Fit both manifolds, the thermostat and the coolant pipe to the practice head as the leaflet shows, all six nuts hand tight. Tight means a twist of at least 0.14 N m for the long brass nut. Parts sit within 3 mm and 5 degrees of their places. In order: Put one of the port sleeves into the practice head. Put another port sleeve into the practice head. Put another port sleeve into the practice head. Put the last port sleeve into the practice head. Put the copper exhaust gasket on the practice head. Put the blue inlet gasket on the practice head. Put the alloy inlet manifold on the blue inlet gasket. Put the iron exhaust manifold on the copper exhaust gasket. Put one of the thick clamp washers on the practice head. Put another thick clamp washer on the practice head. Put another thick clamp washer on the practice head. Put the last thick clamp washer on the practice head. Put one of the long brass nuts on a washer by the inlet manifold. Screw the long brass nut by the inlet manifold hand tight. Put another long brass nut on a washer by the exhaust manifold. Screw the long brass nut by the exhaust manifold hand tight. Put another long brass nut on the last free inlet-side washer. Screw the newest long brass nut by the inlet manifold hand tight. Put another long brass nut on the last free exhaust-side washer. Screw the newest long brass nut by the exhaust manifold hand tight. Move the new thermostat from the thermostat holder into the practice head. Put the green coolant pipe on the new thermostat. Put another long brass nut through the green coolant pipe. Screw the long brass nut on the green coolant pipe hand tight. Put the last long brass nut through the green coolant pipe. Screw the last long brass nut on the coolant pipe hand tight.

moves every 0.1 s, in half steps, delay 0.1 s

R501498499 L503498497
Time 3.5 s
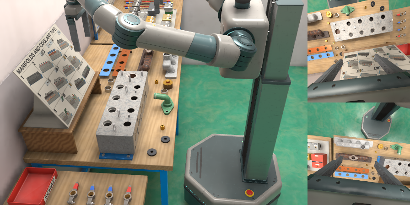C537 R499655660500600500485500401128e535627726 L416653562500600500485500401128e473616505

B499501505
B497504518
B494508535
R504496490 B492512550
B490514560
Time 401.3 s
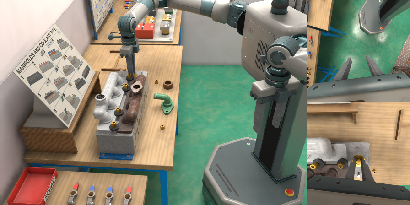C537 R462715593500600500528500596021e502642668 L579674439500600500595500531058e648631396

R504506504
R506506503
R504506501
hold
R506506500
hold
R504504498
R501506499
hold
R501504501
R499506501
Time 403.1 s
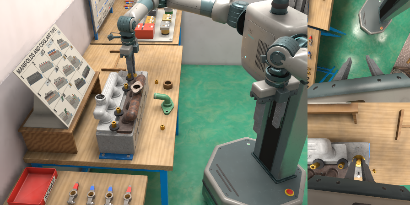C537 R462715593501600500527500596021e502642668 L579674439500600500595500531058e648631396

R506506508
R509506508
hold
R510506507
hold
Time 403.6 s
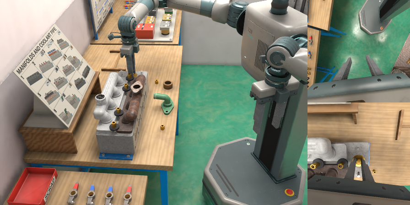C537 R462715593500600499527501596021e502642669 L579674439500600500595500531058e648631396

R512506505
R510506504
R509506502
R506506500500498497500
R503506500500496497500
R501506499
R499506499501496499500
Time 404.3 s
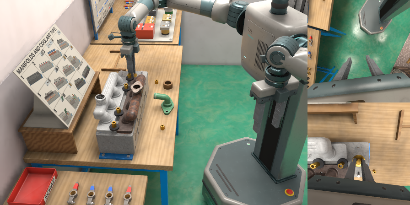C537 R462715593500600499527501596021e502642669 L579674439500600500595500531058e648631397

hold
R497506500
hold
R500506500
R501506499
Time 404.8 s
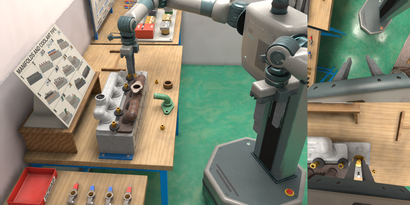C537 R462715593500600500525500597021e502642668 L579674439500600500595500531058e648631397

hold
R497504497
hold
R497504494
hold
R493504496
R491504495
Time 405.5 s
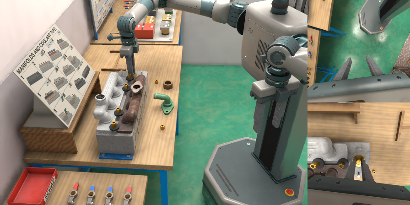C537 R462715593501600501525499597021e501642667 L579674440500600500595500531058e648631396

R491504498
R500500500500500500500
hold
hold
hold
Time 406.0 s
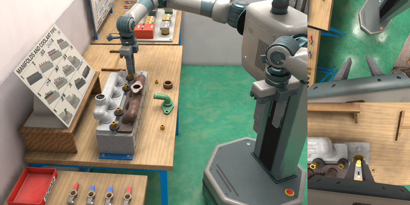C537 R462714593502600501525499597021e501642667 L579674439500600500595500531058e648631396

hold
R501498501500500500500
hold
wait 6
R501498501500500500515
R501498501500500500512
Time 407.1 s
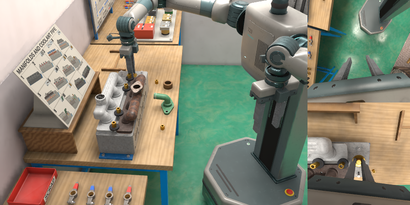C537 R462714593502600501525498597021e501642667 L579674439500600500595500531058e648631396

hold
hold
hold
R503476500499494501500
R504444498499486501500
R511420494499464501500
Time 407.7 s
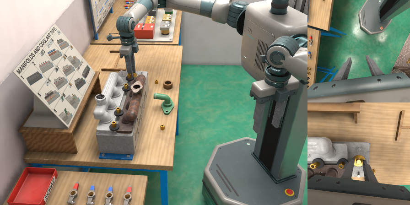C537 R462714593502600501525499597033e501642667 L579674439500600500595500531058e648631397

R519414488499440501500
R527424482500420500500
R534436477499410499500
R543452471499404499500e495478485
R548464468499404499500
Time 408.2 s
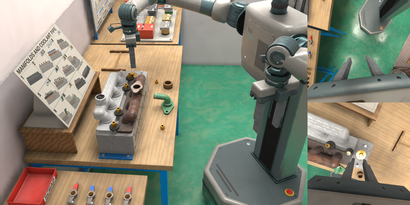C537 R466699590501600501483500599033e502636666 L579674439500600500595500531058e648631397

R552474464499404499500
R553484462499404499526
R555490461499404499500
R556494462500404500500
R556494462500404500500e488498475
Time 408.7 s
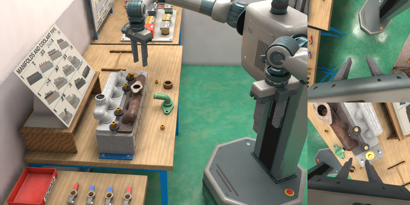C537 R476693583501600500424500565059e500634663 L579674439500600500595500531058e648631396

R556494462499404499500e487496472
R556494462499404499500e487498472
R555496461499404499500e486500468
R555496461499404499500
R555496461499404499500
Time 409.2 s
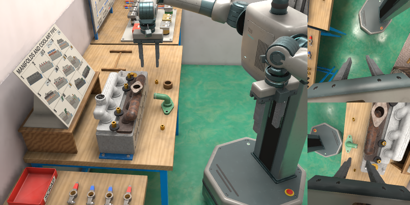C537 R487693574500600501400500502059e498634658 L579674439500600500595500531058e648631396

R556500462500404500500
R556506462500404500500
R552518464500404500500e483514460
R545532468499406499500e484524467
R536546476499406499500e487530472
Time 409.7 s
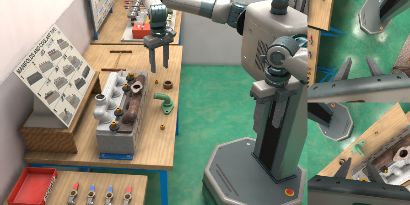C537 R498693566500600501422500438059e494635650 L579674439500600500595500531058e648631397

R525558485499406499500
R515576492500410500500
R508596497500422500500
R504598501500444500500
R503586503500468500500
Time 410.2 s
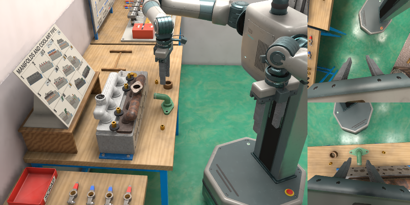C537 R503707562500600500475500403059e492644646 L579674439500600500595500531058e648631397

R501558501
hold
hold
hold
hold
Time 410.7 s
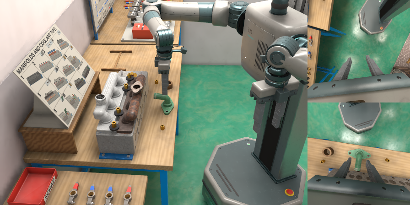C537 R503719562500600500489500401059e492652646 L579674439500600500595500531058e648631397

R501526499499502501500
R501552496499504501500
R501570496e500538494
R501568499
R501556501
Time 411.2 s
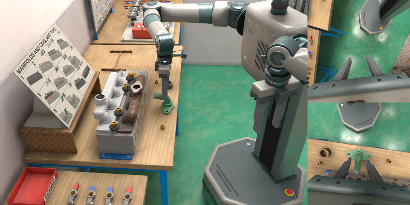C537 R503725561499600500487500401059e492656645 L579674439500600500595500531058e648631397

R501542501
hold
R501510501
R501502501
hold
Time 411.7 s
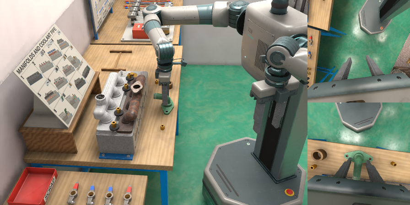C537 R503734561499600500487500401059e492660645 L579674439500600500595500531058e648631396

hold
R501498501500500500460
R501498501500500500460
R501498501500500500460
R501498501499500499472
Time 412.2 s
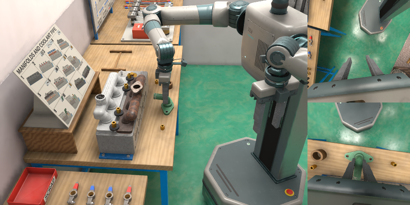C537 R503734561499600500487500401029e492660645 L579674439500600500595500531058e648631396

hold
hold
hold
hold
R501468501500502500500
R501434501500508500500
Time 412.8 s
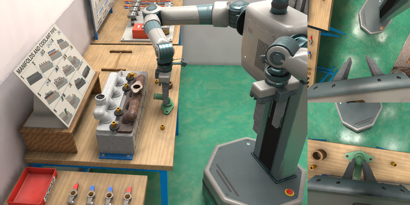C537 R503734561500600500487500401029e492660645 L579674439500600500595500531058e648631396

R500388503499526501500
R502356504500548500500e497416500 Le497498500
R500334503500568500500e500400500
R497326506500580500500e504394501
R482328519500588500500e513396512
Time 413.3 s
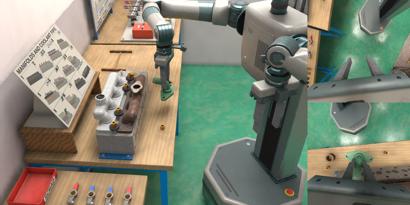C537 R503709561500600500460500408029e492648646 L579674439500600500595500531058e648631396

R463338534500590500500e521406530
R432368560500592500500e529428554
R405404584500592500500
R384448600500592500500
R373484609499592501500
